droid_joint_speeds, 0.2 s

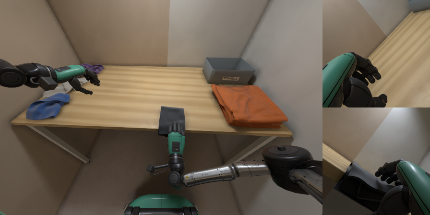R joints 53 32 -110 108 -51 -98 112, 439 -55 -1, 81 -5 -59, 59 -3 81, 85, tips 15 -3 125, 21 97 125, 4 96 125, -12 97 122, -27 93 108. L joints 38 89 -29 119 82 -35 9, 521 294 225, 32 -14 -94, -85 40 -35, 31, tips 15 -24 124, 21 -69 125, 4 -69 125, -13 -70 122, -28 -72 109. Torso joints 246. Base. Head 0 39. Camera 139 0 499, 69 0 -72, 0 -100 0

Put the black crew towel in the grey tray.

[0.02, -0.05, -0.04, -0.11, -0.13, -0.05, 0.07, 0.06, 0.000, 0.000, 0.000, 0.000, 0.000, 0.000, 0.000, 0.000, 0.000, 0.000, 0.000, 0.000, -0.001, 0.005, -0.001, 0.00, 0.00, 0.00, 0.00, 0.00, 0.00, 0.00, 0.68, 0.000, 0.000, 0.000, 0.000, 0.000, 0.000, 0.000, 0.000, 0.000, 0.000, 0.000, 0.000, 0.000, 0.000, 0.000, 0.000, 0.000, 0.000, 0.00, 0.00, 0.00]
